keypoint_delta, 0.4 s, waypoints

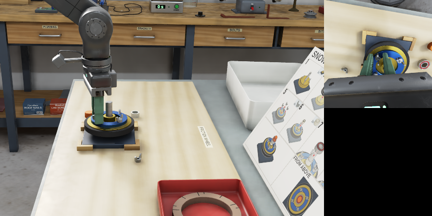R -143 418 981, 0 100 0, -32 0 95, 22. Base. Camera 500, 1 37 93, 100 -4 0

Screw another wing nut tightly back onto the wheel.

R500494500502501495498501504 B500500500
